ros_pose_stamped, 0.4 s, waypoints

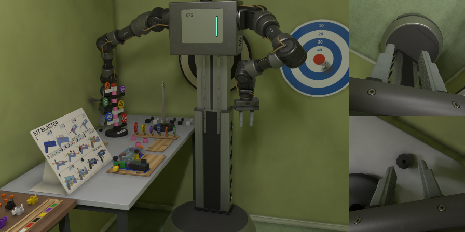R -4 -695 50, 18 -18 -97, -72 -69 0, 33. L 250 250 181, 0 0 -100, 42 -91 0, 37. Base. Camera 2123 557 716, -91 -33 -25, -33 94 -3
right_pose: {position: {x: -0.0043, y: -0.6945, z: 0.0498}, orientation: {x: 0.911, y: -0.391, z: 0.119, w: 0.049}}
right_gripper: {position: 0.0333}
left_pose: {position: {x: 0.2499, y: 0.2496, z: 0.1808}, orientation: {x: -0.976, y: -0.216, z: 0.002, w: 0.002}}
left_gripper: {position: 0.0375}
base: {forward: 0.0000, left: 0.0000, turn_left: 0.000}

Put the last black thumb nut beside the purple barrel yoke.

right_pose: {position: {x: 0.0046, y: -0.6956, z: 0.0218}, orientation: {x: 0.913, y: -0.387, z: 0.122, w: 0.051}}
left_pose: {position: {x: 0.2499, y: 0.2494, z: 0.1806}, orientation: {x: -0.976, y: -0.216, z: -0.003, w: 0.000}}
base: {forward: -0.0007, left: 0.0000, turn_left: 0.001}
